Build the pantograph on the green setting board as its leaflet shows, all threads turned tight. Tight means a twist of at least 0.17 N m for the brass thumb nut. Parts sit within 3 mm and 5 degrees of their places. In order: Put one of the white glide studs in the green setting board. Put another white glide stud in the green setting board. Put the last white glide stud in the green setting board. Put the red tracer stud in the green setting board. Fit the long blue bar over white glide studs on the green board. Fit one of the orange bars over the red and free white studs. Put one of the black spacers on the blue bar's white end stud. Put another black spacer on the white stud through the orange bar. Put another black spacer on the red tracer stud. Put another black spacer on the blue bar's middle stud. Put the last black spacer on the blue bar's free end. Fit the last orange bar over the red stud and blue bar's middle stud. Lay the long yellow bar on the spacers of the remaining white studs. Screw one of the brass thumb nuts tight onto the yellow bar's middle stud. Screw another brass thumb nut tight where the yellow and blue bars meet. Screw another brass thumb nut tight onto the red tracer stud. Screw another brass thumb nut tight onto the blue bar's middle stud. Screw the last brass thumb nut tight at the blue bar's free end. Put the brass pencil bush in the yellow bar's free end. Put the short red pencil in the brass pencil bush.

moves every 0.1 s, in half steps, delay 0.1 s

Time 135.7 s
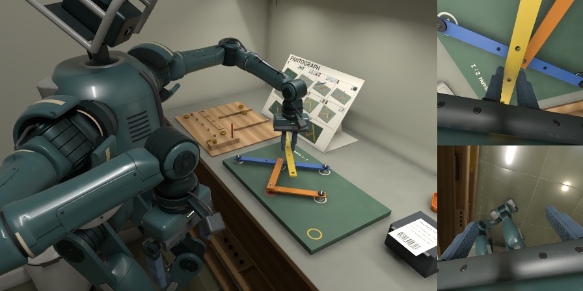C531 R483612344500600500443500418110e422566300 L558648481499600501400499510021e508575539

L541504379500520500500e559498396
L542506375500522500500
L541510379498520498500
L537510394498518498500
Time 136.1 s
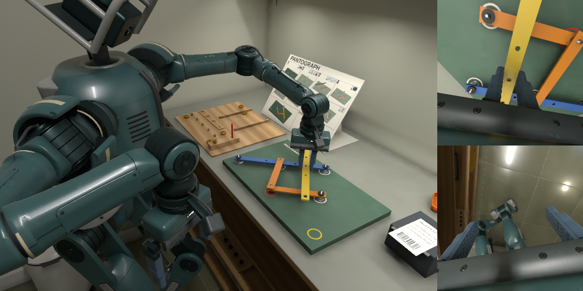C531 R483612344500600500443500418110e422566300 L567649454499600500403499525021e522577516

L530512414498514498500
L522516439500510498500
L514516464500506498500
L507510483
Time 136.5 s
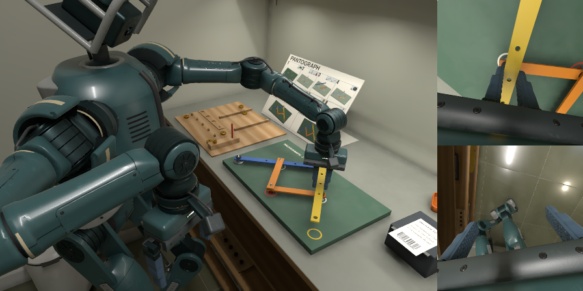C531 R483612344500600500443500418110e422566300 L572652437500600500406500534021e526581495

hold
hold
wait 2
L502504500
L502510500
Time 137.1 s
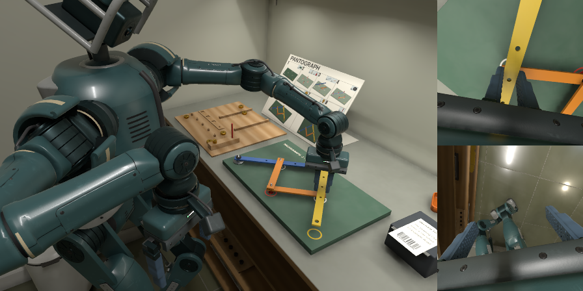C531 R483612344500600501443500418110e422566300 L573653435500600500406500535021e526582493

L500512500
L500510500
L500510500
L500510500
